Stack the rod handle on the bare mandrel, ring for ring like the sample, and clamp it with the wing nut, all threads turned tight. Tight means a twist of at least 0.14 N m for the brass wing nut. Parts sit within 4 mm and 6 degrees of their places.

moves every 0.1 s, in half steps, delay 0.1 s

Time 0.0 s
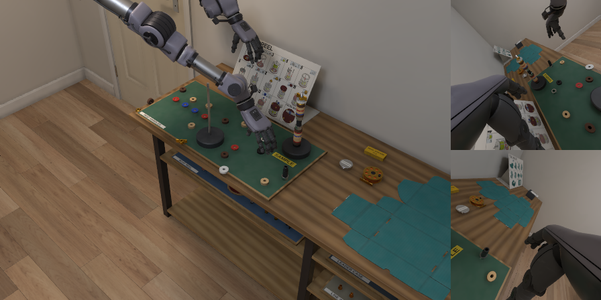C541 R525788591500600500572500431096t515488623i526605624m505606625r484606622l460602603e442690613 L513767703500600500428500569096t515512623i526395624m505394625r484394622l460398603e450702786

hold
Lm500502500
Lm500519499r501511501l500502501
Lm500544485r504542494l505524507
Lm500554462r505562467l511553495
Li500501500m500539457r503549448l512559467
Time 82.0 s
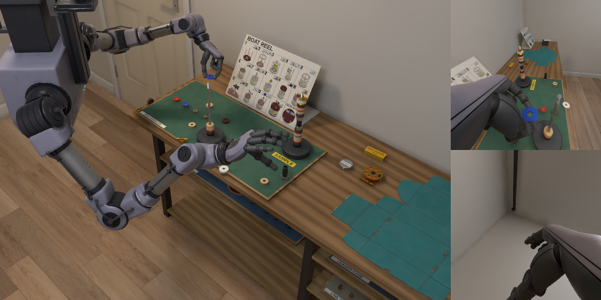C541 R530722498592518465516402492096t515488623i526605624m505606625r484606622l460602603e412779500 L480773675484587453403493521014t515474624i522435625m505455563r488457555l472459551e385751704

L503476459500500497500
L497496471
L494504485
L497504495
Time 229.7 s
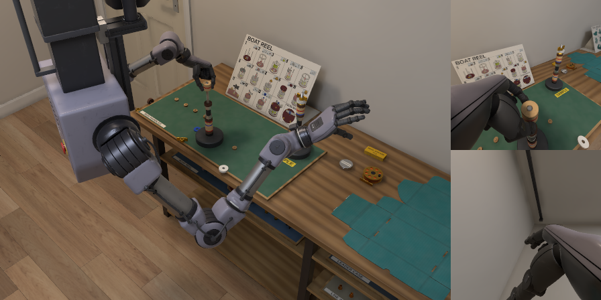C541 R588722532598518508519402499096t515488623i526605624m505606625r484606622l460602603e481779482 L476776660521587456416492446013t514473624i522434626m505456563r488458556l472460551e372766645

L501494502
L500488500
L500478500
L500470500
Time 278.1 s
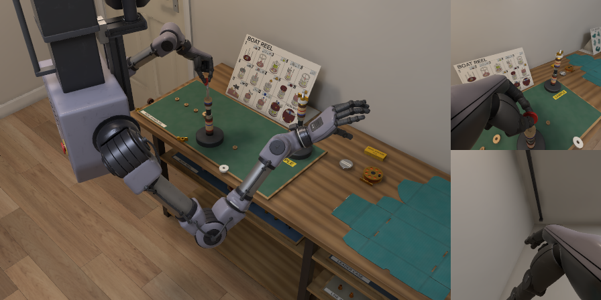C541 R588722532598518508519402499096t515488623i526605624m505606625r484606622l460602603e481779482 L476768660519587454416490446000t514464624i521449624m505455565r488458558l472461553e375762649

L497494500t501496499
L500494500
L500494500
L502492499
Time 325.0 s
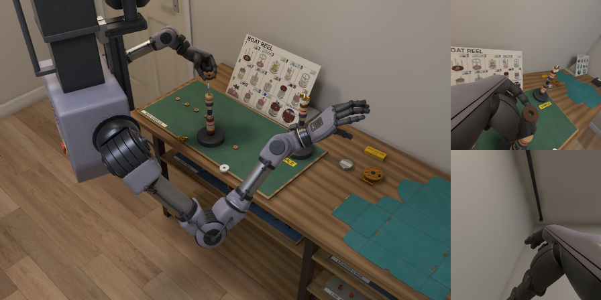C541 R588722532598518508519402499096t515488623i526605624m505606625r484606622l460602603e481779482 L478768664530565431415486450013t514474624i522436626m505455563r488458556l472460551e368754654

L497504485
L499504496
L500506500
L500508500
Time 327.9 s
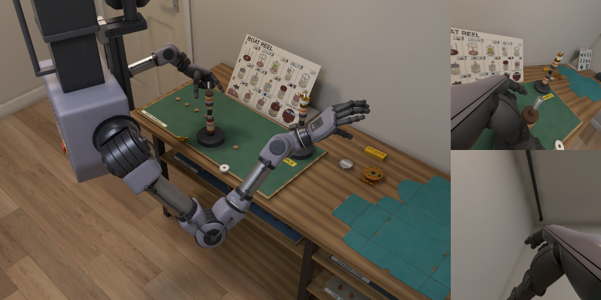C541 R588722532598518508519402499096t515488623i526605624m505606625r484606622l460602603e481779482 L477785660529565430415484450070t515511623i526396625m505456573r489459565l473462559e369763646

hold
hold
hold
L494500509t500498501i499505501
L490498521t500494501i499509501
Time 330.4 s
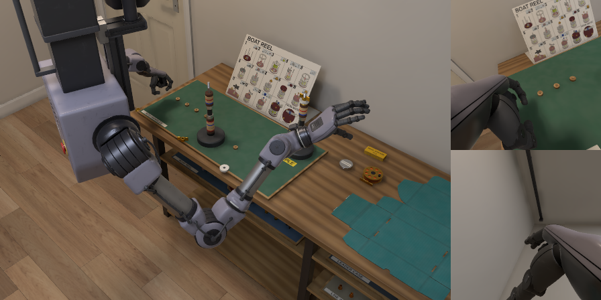C541 R588722532598518508519402500096t515488623i526605624m505606625r484606622l460602603e481779482 L423820714516596476432494427017t516476608i523432609m505457574r489460566l473463559e346742652

L492506506503500500500
L498502501
hold
hold
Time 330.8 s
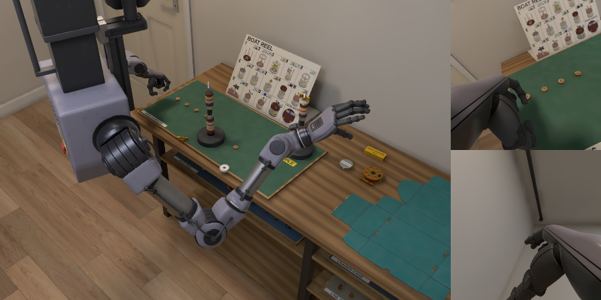C541 R588722532598518508519402499096t515488623i526605624m505606625r484606622l460602603e481779482 L420823716515597480432496426017t516476608i523431609m505457574r489460566l473463560e346742652

hold
B499500500
B491502497
B477504491
B462507485
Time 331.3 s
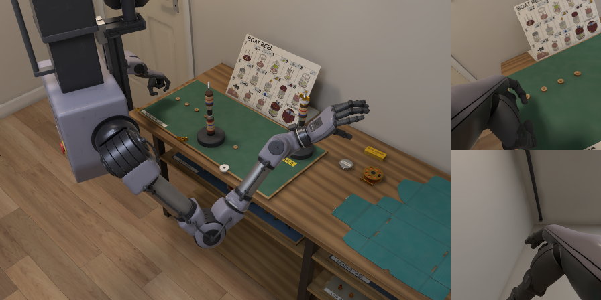C541 R587721530598518507518402499096t515488623i526605624m505606625r484606622l460602603e480779482 L419822715515597480432496427017t516476608i523431609m505457574r489460566l473463560e345742651

B451509482
B448510481
B450510481
B460508485
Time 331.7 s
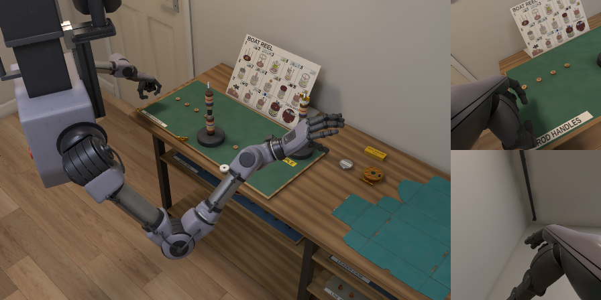C541 R566722515598518502519402498096t515488623i526605624m505606625r484606622l460602603e459779473 L408823708514597479428495431017t516476608i523431609m505457574r489460566l473463560e332742649

B474505490
hold
hold
hold
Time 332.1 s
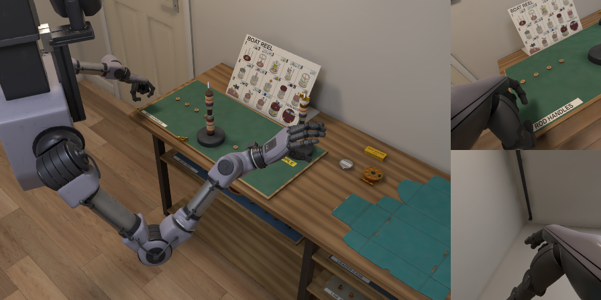C541 R555722508598519500519402498096t515488623i526605624m505606625r484606622l460602603e445779467 L403823706513597479426495432017t516476608i523431609m505457574r489460566l473463560e324742648

hold
hold
hold
hold
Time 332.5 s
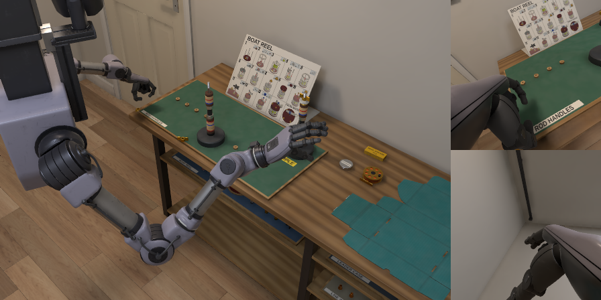C541 R556722508598519500518402498096t515488623i526605624m505606625r484606622l460602603e446779468 L404823706513597479426496432017t516476608i523431609m505457574r489460566l473463560e325742648

L495506506503500500500
L486512515504498502500
L474524526508496504500
L463534538511496505500
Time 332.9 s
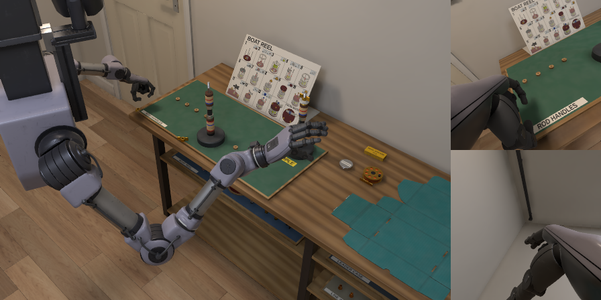C541 R556722508598518500518402498096t515488623i526605624m505606625r484606622l460602603e446779468 L402824708513597481427496432017t516476608i523431609m505457574r489460566l473463560e325743647

L454544546515494507500
L451544549517494507500
L456538543516494506500
L464532535513494505500
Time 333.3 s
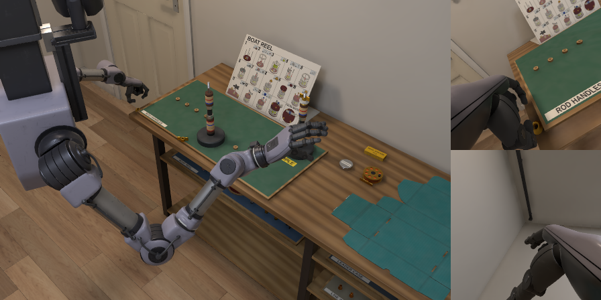C541 R556722508598518500518402498096t515488623i526605624m505606625r484606622l460602603e445779468 L392833718509599492430500429017t516476608i523431609m505457574r489460566l473463560e327751644

L476522524509496506500
L486514515505498504500
L495506506504498502500
hold
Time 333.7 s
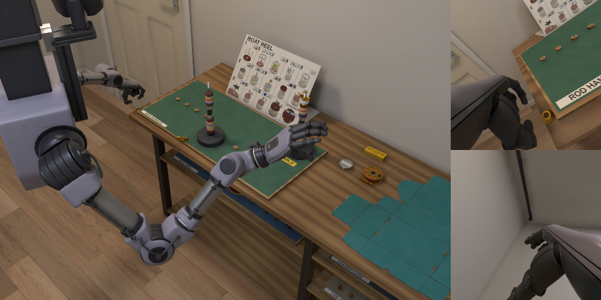C541 R556722508598518500518402498096t515488623i526605624m505606625r484606622l460602603e445779468 L387838723506600497432502427017t516476608i523431609m505457574r489460566l473463560e330755643

hold
hold
L504500495500498500500
L508502490500494500500
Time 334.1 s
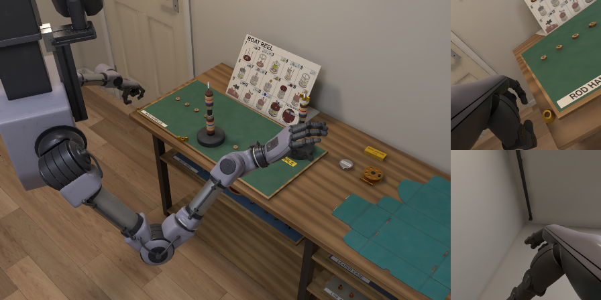C541 R556722508598518500518402498096t515488623i526605624m505606625r484606622l460602603e445779468 L387838723506600498432503426017t516476608i523431609m505457574r489460566l473463560e330756642

L510506483498490501500
L515508480499488498500
L513510484499488498500
L508512487500488500500
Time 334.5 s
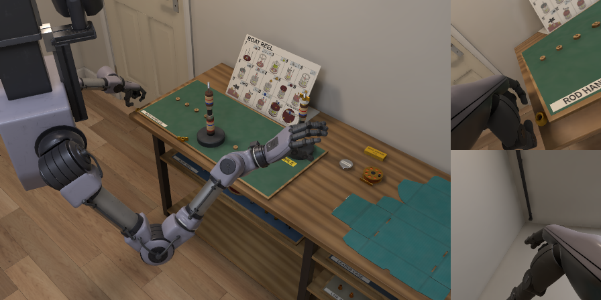C541 R556722508598518500518402498096t515488623i526605624m505606625r484606622l460602603e445779468 L390839719506600498438502422017t516476608i523431609m505457574r489460566l473463560e329758640

L506514491500488500500
L504516492500492500500
L504520495
L502524499
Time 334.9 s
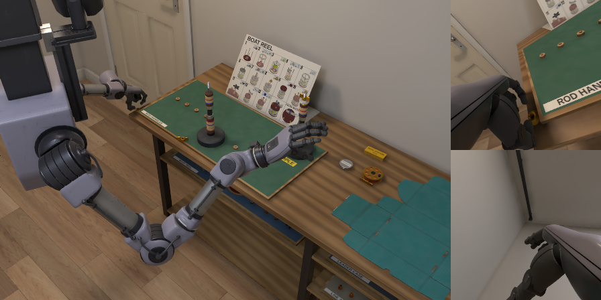C541 R556722508598518500518402498096t515488623i526605624m505606625r484606622l460602603e445779468 L391842717506600498443502418017t516476608i523431609m505457574r489460566l473463560e330762637

L502524499
L500518500
L500512500
hold
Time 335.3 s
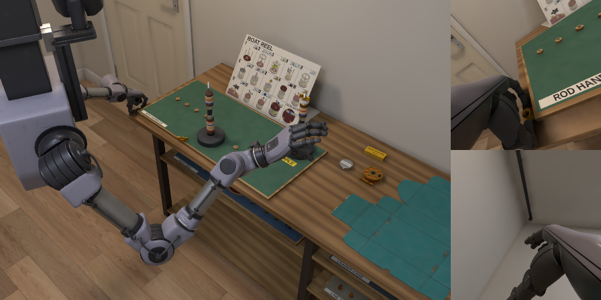C541 R556722508598518500518402498096t515488623i526605624m505606625r484606622l460602603e445779468 L391846717506600498443502418017t516476608i523431609m505457574r489460566l473463560e333765636

L500504500
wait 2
Lt500497501i500503501
Lt500495501i500505501
hold
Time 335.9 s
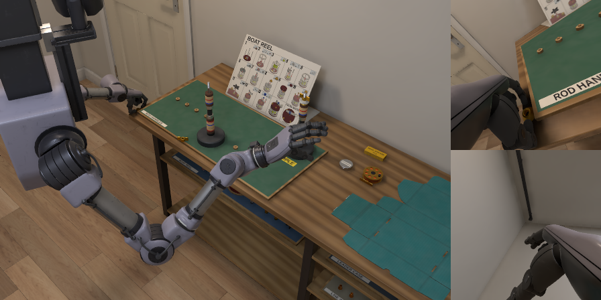C541 R556722508598518500518402498096t515488623i526605624m505606625r484606622l460602603e445779468 L391847717506600498443502418015t516475608i523433610m505457574r489460566l473463560e334765636

Li500505500
Li500505499
Lt500502500i500502499
L498506497t500498499i500504498m500500498r500500498l500499499
